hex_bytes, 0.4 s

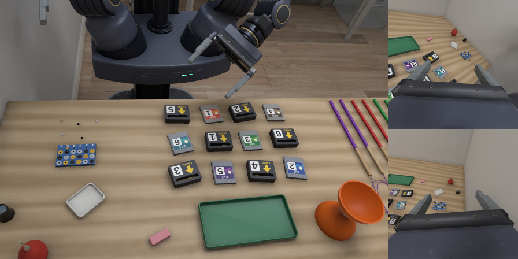R -296 346 496, 15 48 -87, -95 -17 -26, 110. L 108 476 532, -63 42 -65, -78 -31 55, 110. Camera 666, 11 79 61, 99 -14 0

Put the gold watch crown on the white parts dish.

7FF8027FF7FF800801000849A1CBF67906519A937F
